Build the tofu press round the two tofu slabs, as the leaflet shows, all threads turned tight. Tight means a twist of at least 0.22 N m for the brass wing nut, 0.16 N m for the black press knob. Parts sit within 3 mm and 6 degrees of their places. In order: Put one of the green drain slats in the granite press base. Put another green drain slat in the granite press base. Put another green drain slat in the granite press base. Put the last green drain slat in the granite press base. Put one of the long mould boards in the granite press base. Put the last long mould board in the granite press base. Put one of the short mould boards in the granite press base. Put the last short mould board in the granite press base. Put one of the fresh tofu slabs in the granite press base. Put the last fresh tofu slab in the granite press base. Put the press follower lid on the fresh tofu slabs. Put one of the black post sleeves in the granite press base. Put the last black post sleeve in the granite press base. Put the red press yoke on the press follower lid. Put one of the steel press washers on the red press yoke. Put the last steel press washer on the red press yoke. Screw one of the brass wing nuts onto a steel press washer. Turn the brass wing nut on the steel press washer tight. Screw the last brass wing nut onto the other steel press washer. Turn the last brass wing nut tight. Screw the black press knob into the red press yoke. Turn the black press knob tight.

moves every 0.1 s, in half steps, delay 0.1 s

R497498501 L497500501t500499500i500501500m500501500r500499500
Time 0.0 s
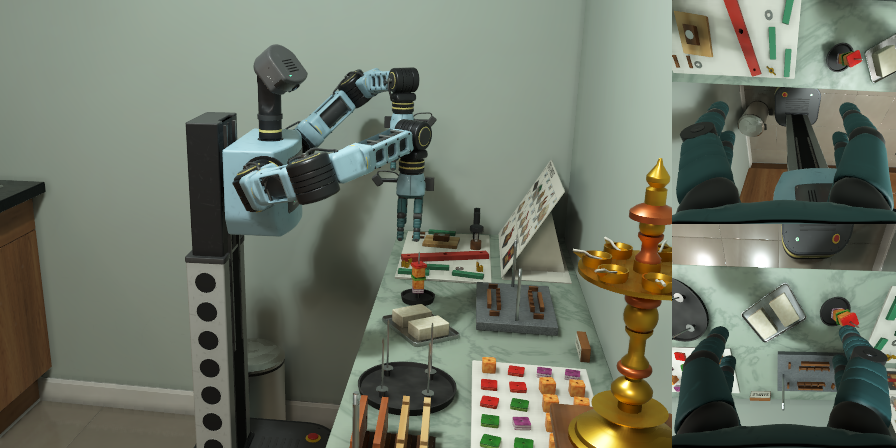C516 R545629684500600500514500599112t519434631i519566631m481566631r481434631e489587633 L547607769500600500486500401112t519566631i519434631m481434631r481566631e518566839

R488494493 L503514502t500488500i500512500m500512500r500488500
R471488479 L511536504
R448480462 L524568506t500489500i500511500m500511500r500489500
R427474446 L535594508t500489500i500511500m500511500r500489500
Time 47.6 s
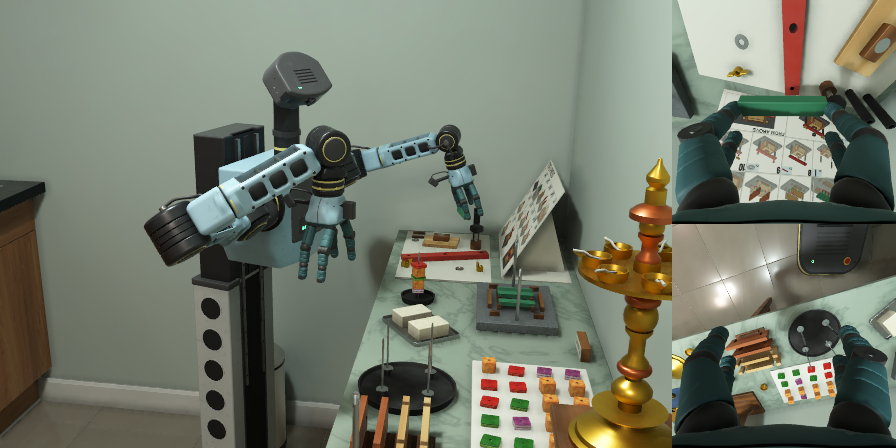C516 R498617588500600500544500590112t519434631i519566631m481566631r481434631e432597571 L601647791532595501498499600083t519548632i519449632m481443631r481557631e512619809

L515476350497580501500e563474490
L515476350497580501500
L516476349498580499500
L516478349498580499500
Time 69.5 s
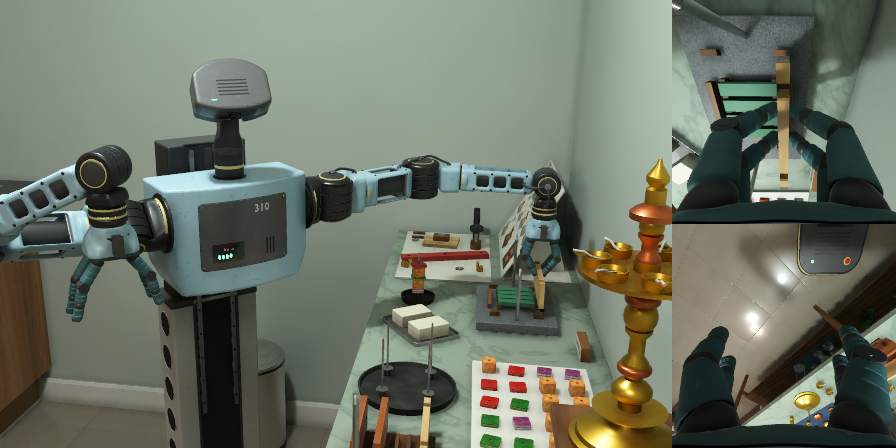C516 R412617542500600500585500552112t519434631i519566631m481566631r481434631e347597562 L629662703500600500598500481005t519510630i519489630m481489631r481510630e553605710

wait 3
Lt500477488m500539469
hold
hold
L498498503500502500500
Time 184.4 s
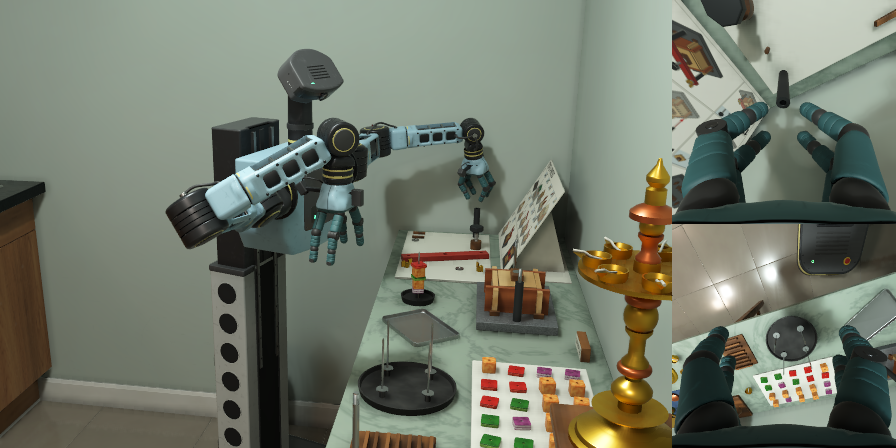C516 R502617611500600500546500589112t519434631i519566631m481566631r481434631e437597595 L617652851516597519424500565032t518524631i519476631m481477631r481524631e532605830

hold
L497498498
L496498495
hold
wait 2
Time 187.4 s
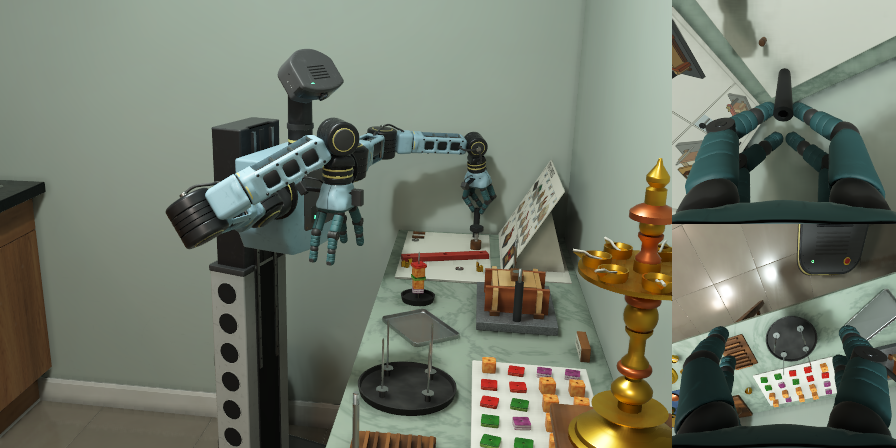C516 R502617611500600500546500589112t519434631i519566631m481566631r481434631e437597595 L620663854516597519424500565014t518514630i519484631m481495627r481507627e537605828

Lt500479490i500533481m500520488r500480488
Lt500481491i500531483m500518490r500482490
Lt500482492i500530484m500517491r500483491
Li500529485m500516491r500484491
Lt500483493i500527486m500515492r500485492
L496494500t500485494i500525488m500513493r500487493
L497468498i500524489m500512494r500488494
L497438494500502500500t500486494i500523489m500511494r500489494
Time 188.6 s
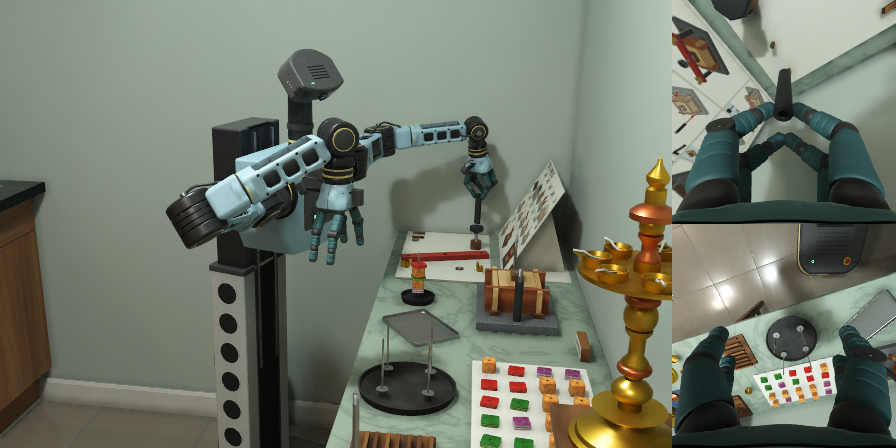C516 R502617611500600500546500589112t519434631i519566631m481566631r481434631e437597595 L620648849517597517429500570014t518514630i519484631m481495627r481507627e535604829

L496428365500544500500i500520491e505504498
L497444354500548500500e512504495
L495458348499550502500t500489496i500519492m500507497r500493497e521500491
L497466345499552502500i500517493m500505497r500494497
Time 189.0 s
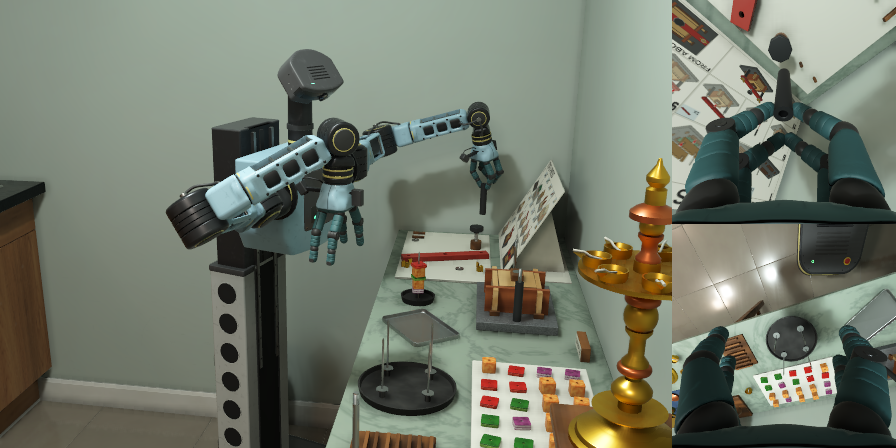C516 R502617611500600500546500589112t519434631i519566631m481566631r481434631e437597595 L620636826522597513449500586014t518514631i519484631m481495627r481507627e536605829

L496470344499552502500t500490497m500504498r500495498
L496470344499552502500t500491497i500515494r500496498
L496470344499552502500m500503499r500497499
L497470342497552501500t500492497i500514495r500498499
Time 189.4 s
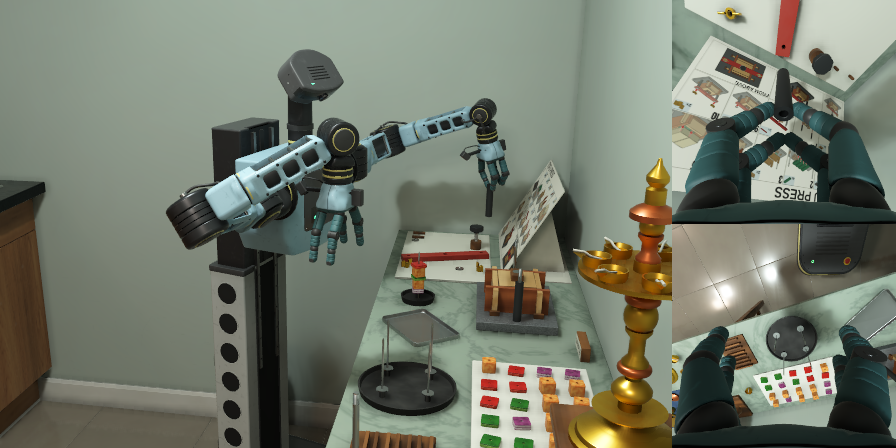C516 R502617611500600500546500589112t519434631i519566631m481566631r481434631e437597595 L620630799524597507476499597014t518515631i519484631m481495627r481507628e541604826

L497470342497552501500i500513495m500502499
L497470345497552501500i500512495m500501499r500499499
L496470344498552499500t500493498i500512496r500499500
L497472345498552499500m500501500e573488431
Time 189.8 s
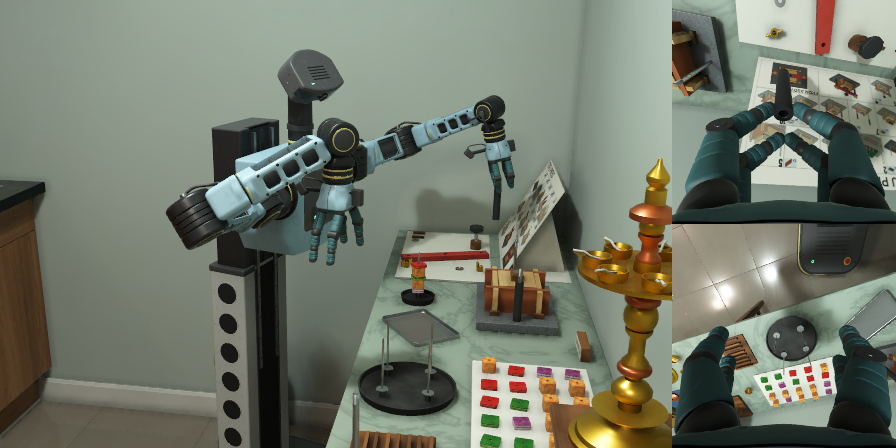C516 R502617611500600500546500589112t519434631i519566631m481566631r481434631e437597595 L621625773524597499507499600014t518515631i519484631m481494628r481508628e553604819

L497470345498550499500t500492497i500513495m500502499r500498499e570480424
L496470347500550500500
L497472349500550500500t500493497i500512495m500501499r500499499
L496482360500548500500
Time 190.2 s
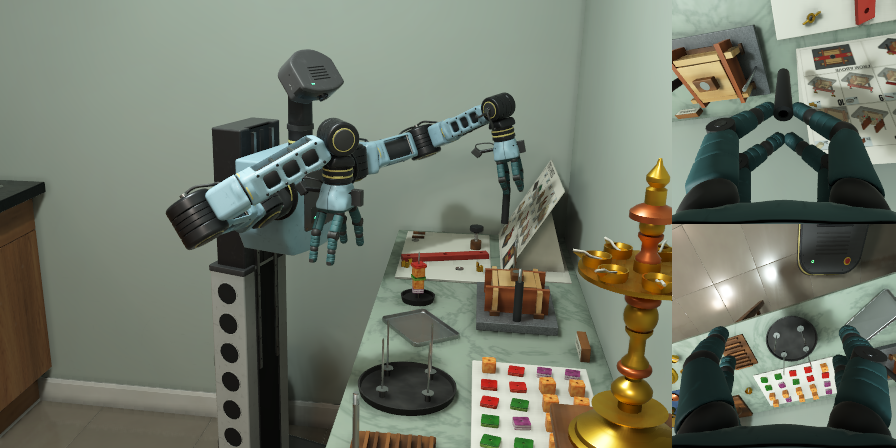C516 R502617611500600500546500589112t519434631i519566631m481566631r481434631e437597595 L621620746523597492536499593014t518515631i519484631m481494628r481508628e565601807

L497508395498536499500
L497534436498522499500t500490497i500516494m500506498r500494498
L497536473t500488495i500520491m500509496r500491496
Lt500487495i500521491m500509496r500490496
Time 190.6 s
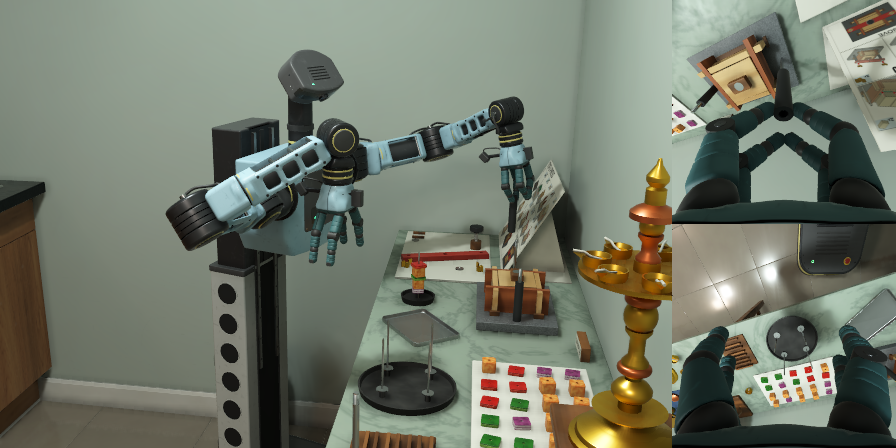C516 R502617610500600500546500589112t519434631i519566631m481566631r481434631e436597595 L621622728521597488554499584014t518515631i519484631m481495627r481507628e573600795

Lt500488496i500519492m500507497r500492497
Lt500489496i500518492m500506497r500494497
Lt500490496i500517493m500505497r500495497
Lt500491497i500515494m500503498r500497498
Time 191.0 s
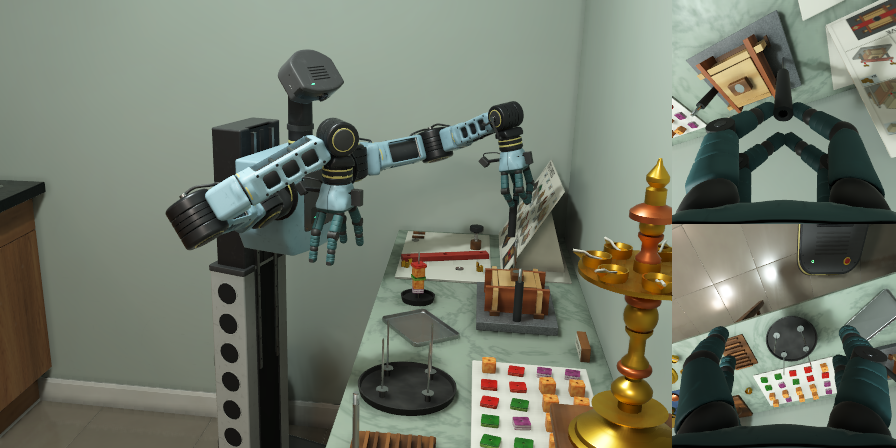C516 R502617611500600500546500589112t519434631i519566631m481566631r481434631e436597595 L621624728521597487554499584014t518514631i519484631m481495627r481507628e573601795

Lt500492497i500514495m500502499r500498499
hold
L500498504
hold
hold
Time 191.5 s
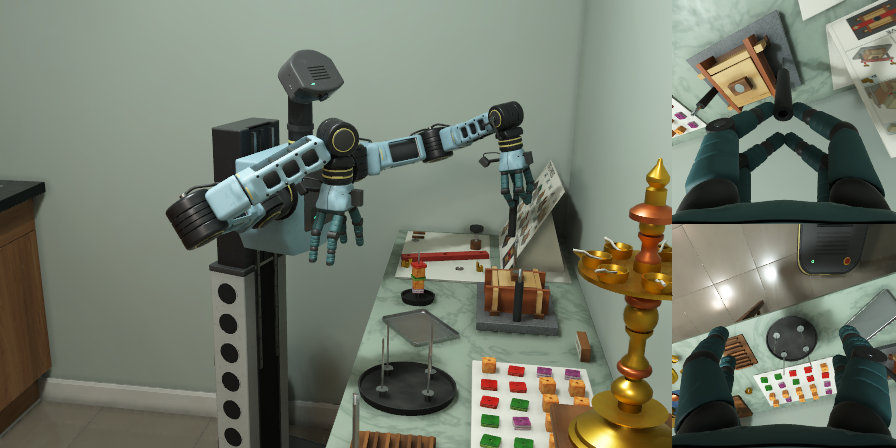C516 R502617611500600500546500589112t519434631i519566631m481566631r481434631e436597595 L621624728521597487554499584014t518514631i519484631m481494627r481507628e573601795

hold
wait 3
L500500500
L504498497
L506498497
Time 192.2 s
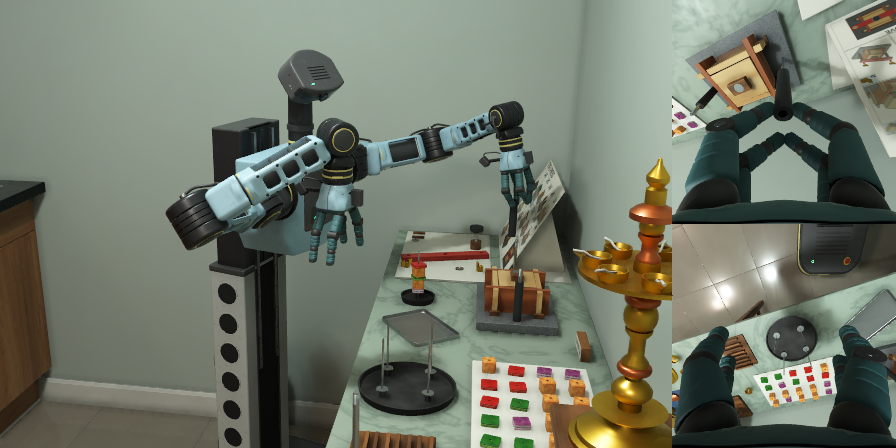C516 R502617611500600500546500589112t519434631i519566631m481566631r481434631e436597595 L621624728521597487554499584014t518514631i519484631m481494627r481507628e573601795

L507498495
L508498493
L508498493
L506500494
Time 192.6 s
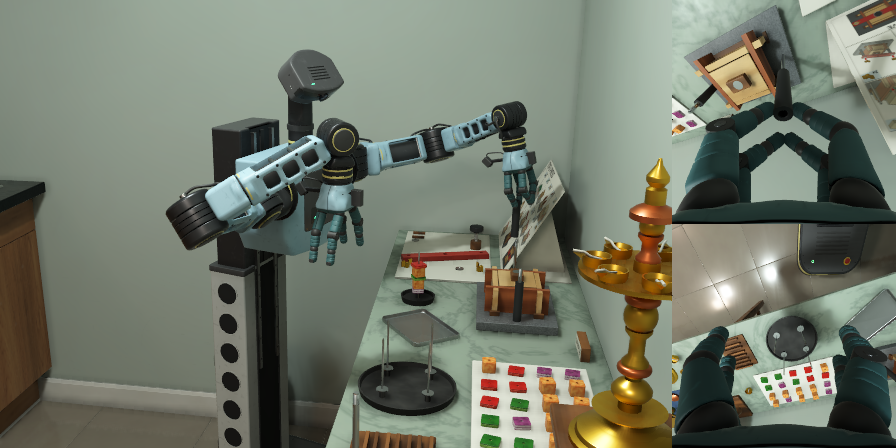C516 R502617611500600500546500589112t519434631i519566631m481566631r481434631e436597595 L623624727521597487554499584014t518514631i519484631m481494627r481507628e573601794

L504506497
L500510500
L499512502
L498510503
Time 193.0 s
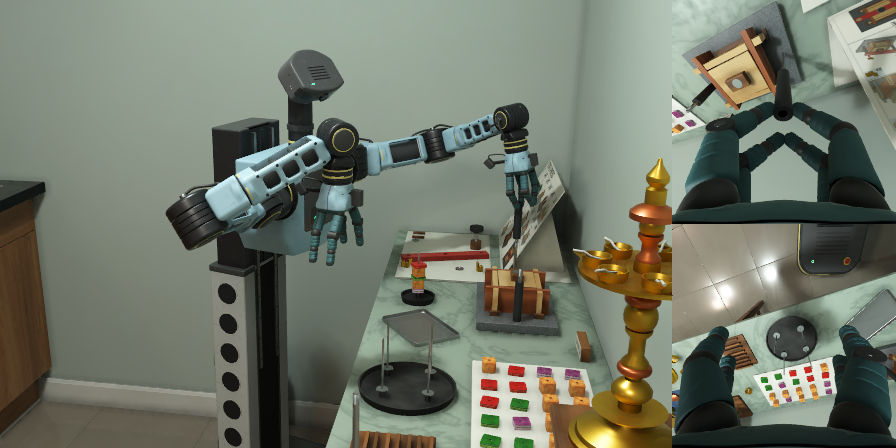C516 R502617611500600500546500589112t519434631i519566631m481566631r481434631e436597595 L624625726521597487554499584014t518514631i519484631m481494627r481507628e574601793

L499510502
L497512501
L497512501
L497512501
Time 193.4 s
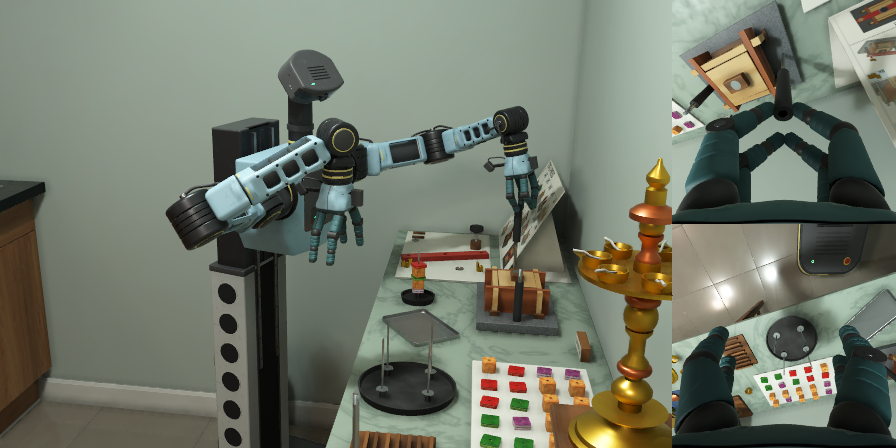C516 R502617611500600500546500589112t519434631i519566631m481566631r481434631e436597595 L624627726521597487554499584014t518514631i519484631m481494627r481507628e574602793

L499510502
L499508502
hold
L497502501
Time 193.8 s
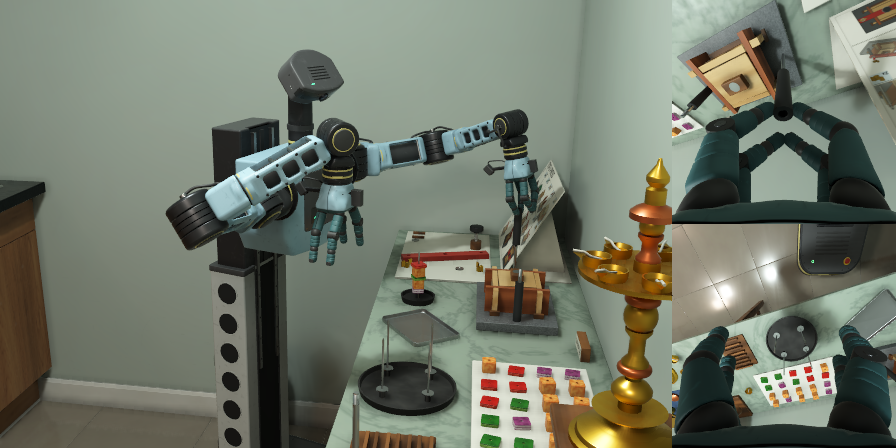C516 R502617611500600500546500589112t519434631i519566631m481566631r481434631e436597595 L624629726521597487554499584014t518514631i519484631m481494627r481507628e573602794

hold
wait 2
L499518502
L499540502
L496560503
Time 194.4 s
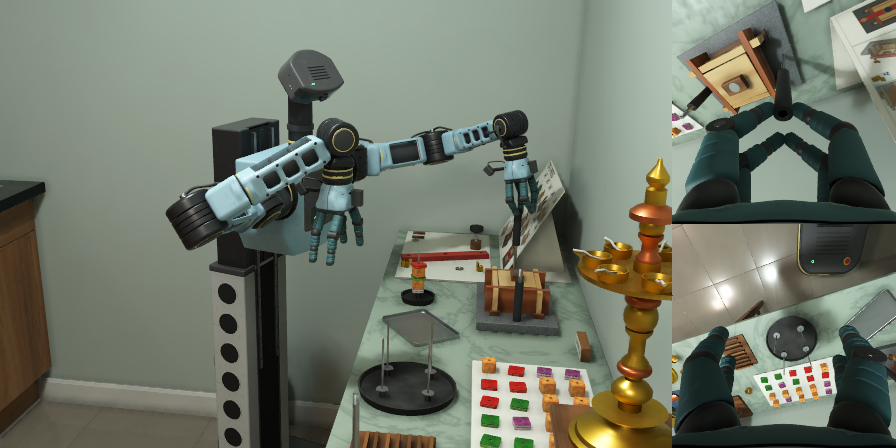C516 R502617611500600500546500589112t519434631i519566631m481566631r481434631e436597595 L624630726521597487554499584014t518514631i519484631m481494627r481507628e573603794

L496570503
L496576503
L497578501
L497578501
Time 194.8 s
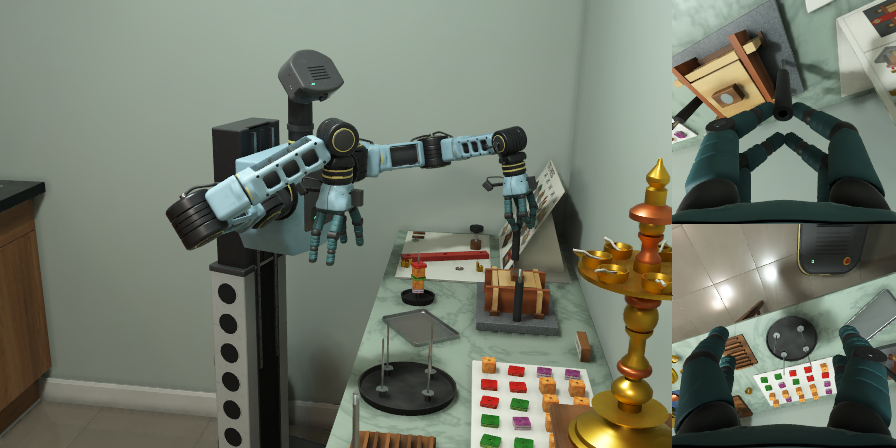C516 R502617611500600500546500589112t519434631i519566631m481566631r481434631e436597595 L624641726521597487554499584014t518514631i519484631m481494627r481507628e572607796

L499576502
L497568501
L497554501
L497534501
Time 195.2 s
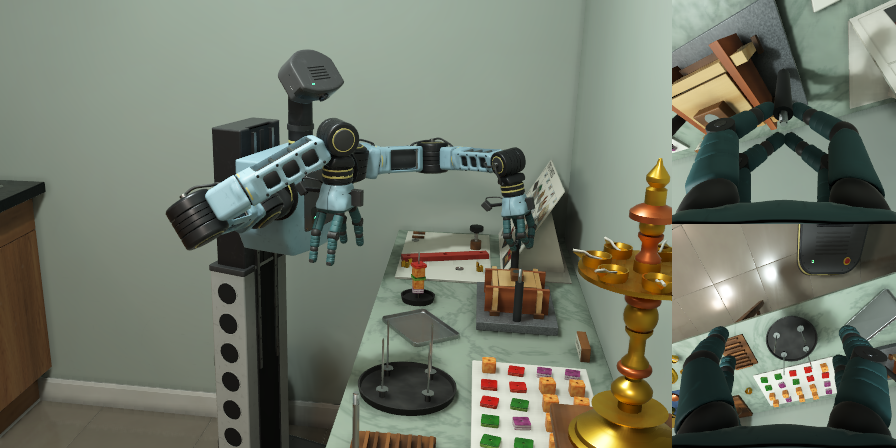C516 R502617611500600500546500589112t519434631i519566631m481566631r481434631e436597595 L624655726521597487554499584014t518514631i519484631m481494627r481507628e572611797

hold
hold
hold
Lt500496499i500507498m500501500r500499500
